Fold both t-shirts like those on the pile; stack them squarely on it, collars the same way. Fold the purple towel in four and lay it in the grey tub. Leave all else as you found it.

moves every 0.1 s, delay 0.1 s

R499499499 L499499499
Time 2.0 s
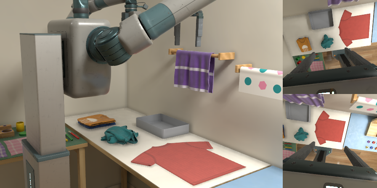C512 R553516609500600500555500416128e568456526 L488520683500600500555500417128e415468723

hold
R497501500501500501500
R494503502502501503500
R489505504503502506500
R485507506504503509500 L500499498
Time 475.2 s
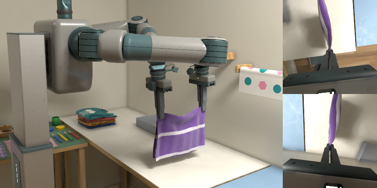C512 R575593619508600506445500583006e562517531 L523593584508599506555501416005e495496656

hold
hold
hold
hold
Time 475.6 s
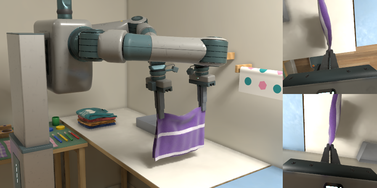C512 R575593619508600506445500583006e562517531 L523593584508599506555501416005e495496656

hold
hold
hold
hold
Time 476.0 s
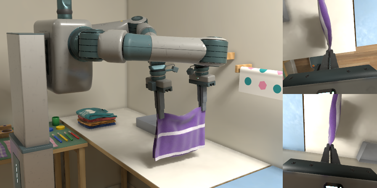C512 R575593619508600506445500583006e562517531 L523593584508599506555501416005e495496656

hold
hold
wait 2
R499503502500500499500 L498502501499500499500
R499507504e501500508 L498507503
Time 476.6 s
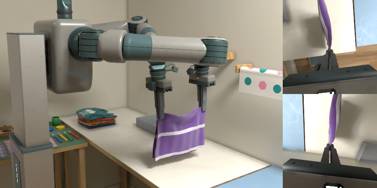C512 R575593619508600506445500583006e562517531 L523593584508599506555501416005e495496656

R499513507498501498500e501505511 L498513506498499498500
R499516509498501497500e501506518 L498517508497499498500e500521517
R497520510497501497500 L497519510496499497500e500529523
R497521511497500497500 L496521511496500497500e499530524
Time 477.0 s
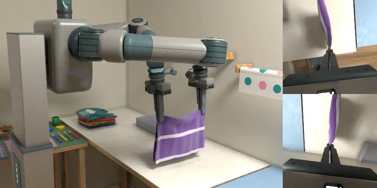C512 R575598621510599504445502584006e562518534 L522598586510599504555498417005e496498659

R495519512497500497500 L494520511496500497500e498521521
R493518512497500497500 L493519511497500498500e498518517
R491517512497500497500 L491518511497500498500e497514518
R491517513497501498500 L491517512497500498500
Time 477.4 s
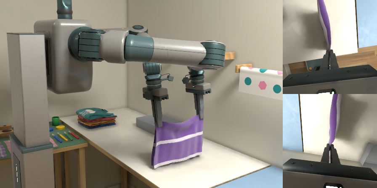C512 R574606625513599500446507584006e563521541 L521606590513599500555493417005e495507666

R490517514497501498500 L490517514497500498500
R490516515497501498500 L490515515496500498500
R490515515497500497500 L489515515496501498500
R489515515497500497500 L489515515496501498500
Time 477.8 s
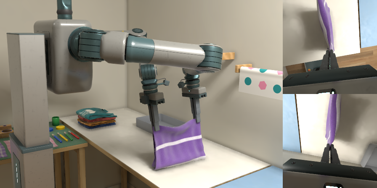C512 R571612630515599496447511584006e562524549 L518612595515599496554488417005e494511673

R489514515497500498500 L489515515497500498500
R489514515497500498500 L489515515497500498500
R489514515497500498500 L489514516497500498500
R489514515497500497500 L489514515497500498500
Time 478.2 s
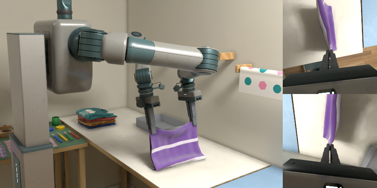C512 R568617635517598493447516583006e561527557 L515617600517598492554484417005e492515681

R489514515 L489514516497500498500e491511521
R489514515497500498500 L489514515497500498500e491511519
R489514515497501498500 L489514515497501497500e490512520
R489514515496501497500 L488515514496501497500
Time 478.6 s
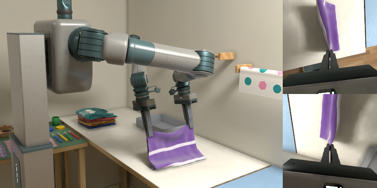C512 R564623640520597489448519583006e559531566 L511623606519597489553480418005e489519688

R489515515496501496500 L489515514495501497500
R489514514496500496500 L489515515495500497500
R489514514496500497500 L489515514495500497500
R489514514496500497500 L489514514496500497500
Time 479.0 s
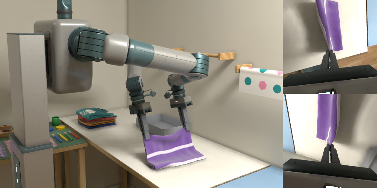C512 R561628646523596485449525582006e556535575 L508628611523596484552474418005e484525696

R489514514495501497500 L489514515496501497500
R489514515495501496500 L489514515496501497500e481516524
R489514515496501496500 L489515514495501496500e480516524
R489514515496500497500 L489514514495500496500e479516523
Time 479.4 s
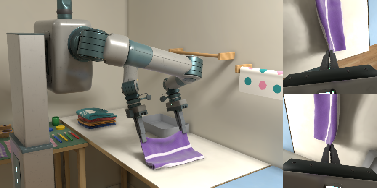C512 R558634651526594479451532581006e552538585 L505634616526594479550468419005e478531704

R489514514496500497500 L489514514495500497500e477517524
R489514514496500497500 L489514514496500497500e477517523
R489514514496500496500 L490515514495501497500e475517523
R490514514495500496500 L489515514495501496500
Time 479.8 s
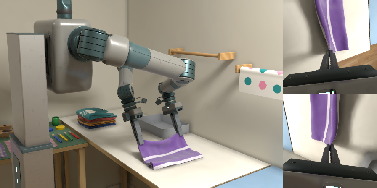C512 R554639656529592474453537580006e546542595 L501639621529592474548462421005e471537712

R490513514495501496500 L490514514494501496500
R489514513494501496500 L489514514494501496500
R489513513494501495500 L490513514494501496500
R490513513494500495500 L490513514494500496500
